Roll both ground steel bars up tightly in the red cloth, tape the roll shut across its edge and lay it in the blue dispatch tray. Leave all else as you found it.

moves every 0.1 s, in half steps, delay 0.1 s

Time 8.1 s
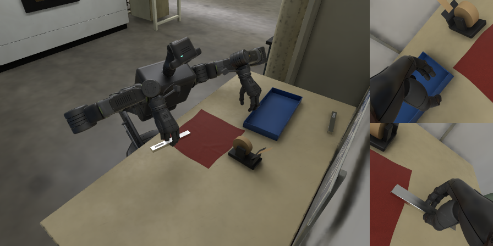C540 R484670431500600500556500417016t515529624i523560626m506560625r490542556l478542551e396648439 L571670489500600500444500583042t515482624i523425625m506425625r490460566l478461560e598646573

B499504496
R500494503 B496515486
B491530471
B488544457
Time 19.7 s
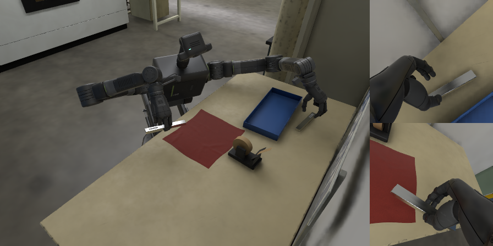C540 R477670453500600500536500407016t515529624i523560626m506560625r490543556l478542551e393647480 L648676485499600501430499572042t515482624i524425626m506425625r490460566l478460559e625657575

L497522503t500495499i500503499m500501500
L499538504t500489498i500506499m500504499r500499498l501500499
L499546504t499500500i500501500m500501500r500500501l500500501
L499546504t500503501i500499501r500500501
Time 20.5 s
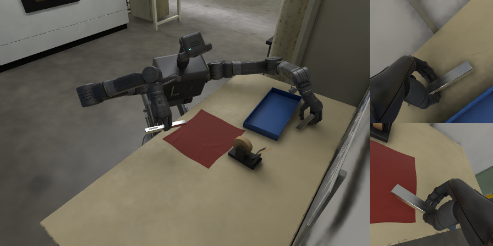C540 R477670453500600500536500407016t515529624i523560626m506560625r490543556l478542551e393647480 L648689485499600500430500572028t515475624i524432625m506431625r490460566l478461560e626662579

Lt500496500i500505500m501505500
Li500506500m500505500
Lt500496500i500506500m500505500
Lt500498500i500507500m500505500
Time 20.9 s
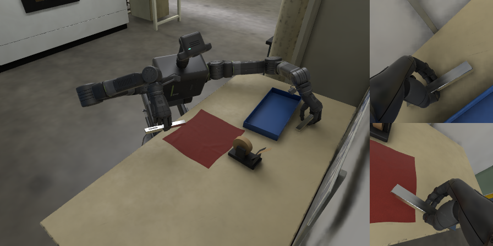C540 R477670453500600500536500407016t515529624i523560626m506560625r490543556l478542551e393647480 L648689485500600499430500572022t515473625i524436626m506437625r490460566l478461560e626663579

Lt501500500i500507499m500505500
Li500508499m500502500
Lt500498499i500504499
Lt501487497i499506498m499505498r500500499l501500499
Lt502476493i498511496m499510496r500500497l501500497
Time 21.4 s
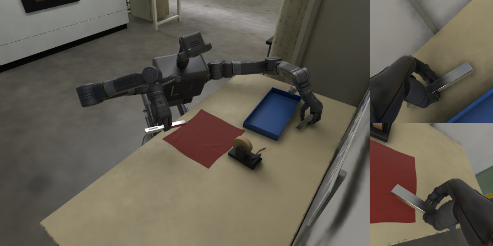C540 R477670453500600500536500407016t515529624i523560626m506560625r490543556l478542551e393647480 L648689485500600499430500572018t515474624i524440626m506440625r490460566l479461560e626663579

Lt503469489i497515494m499513493
Rt501529489i498486494 L499508504r500500497l501500497
L499494504i497516494m499514493r500500497
L497474503r500500497l500500498
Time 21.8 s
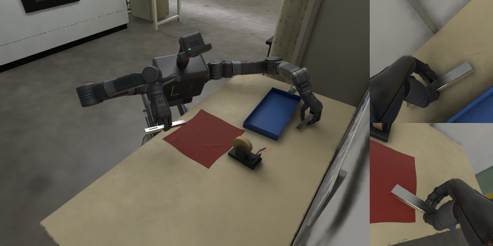C540 R477670453500600500535500407016t514529624i524560625m506560625r490543556l478542551e393647480 L648689485499600500430500572016t515472624i525441626m506440625r490460562l479460556e626663579

L493438504m500513494r500500497l500500498e497472483
L483406503500504500500e493460482
L455400506499508499500t504470489i496515494r500499497l500499498
L424420506499512499500
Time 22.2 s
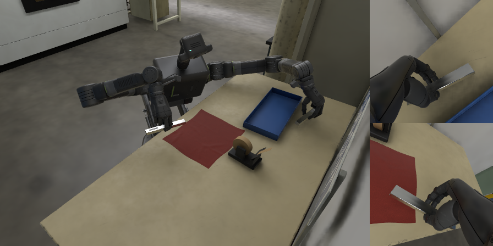C540 R477669453500600500536500407016t514529624i524559625m506560625r490543556l478542551e393647480 L644675485499600500432499573016t514472624i525441626m507440625r491460559l479460554e625657577

L400456507500516500500
Rt504529489i498487495 L391482508500518500500r499499498l500499498
L387494509500518500500
L385494510500518500500
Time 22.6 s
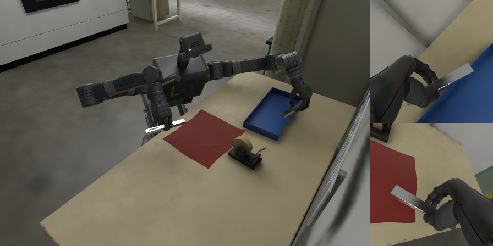C540 R477670453500600500535500407016t514529624i524559625m506560625r490543556l478542551e393647480 L624670487500600500441500581016t514472624i524441626m507440625r490459556l478459551e625656577

L384494509500518500500t505470489m498514493r500498499e496486487
L385496508501520501500e496486482
L384496509501520501500e493480476
L387496509501520501500
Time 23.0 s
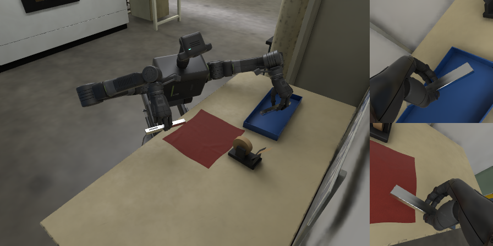C540 R477670453500600500536500407016t514529624i524559625m506560625r490543556l478542551e393647480 L601670488500600500452500588016t514472624i524441626m506440625r490457556l478458551e624653574

L393494509500518500500
L400496507500516500500
L421496506499512501500
L445496504499508501500
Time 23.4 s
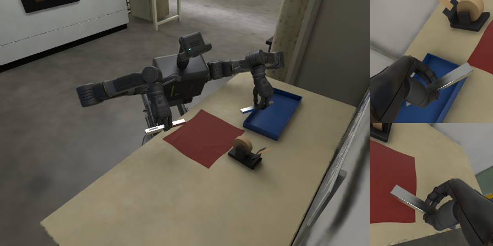C540 R477670453500600500535500407016t514529624i524559625m506560625r490543556l478542551e393647481 L581670490501600500462500593016t514472624i524441626m506440625r490457556l478458551e622650568

L473494504
L490494504501502501500
hold
hold
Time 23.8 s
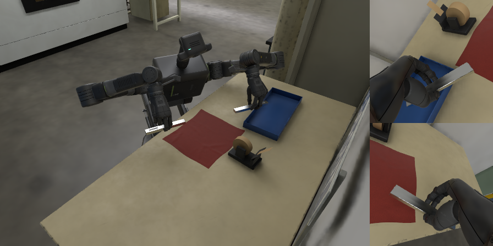C540 R477670453500600500536500407016t514529624i524559625m506560625r490543556l478542551e393647480 L578670490500600500464500593016t514472624i524441626m506440625r490457556l478458551e622649566

hold
B499498502
B497491508
Rt505529489m499485493 B495481516
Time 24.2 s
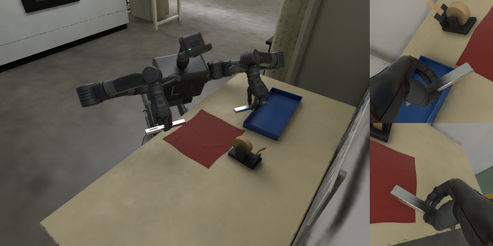C540 R477670453499600500536500407016t514529624i524559625m506560625r490543556l478542551e393647480 L578670491499600500463499593016t514472624i524441626m506440625r490457556l478458551e620649568

B492470525
B489460533
B487451540
L496494501 B486446546
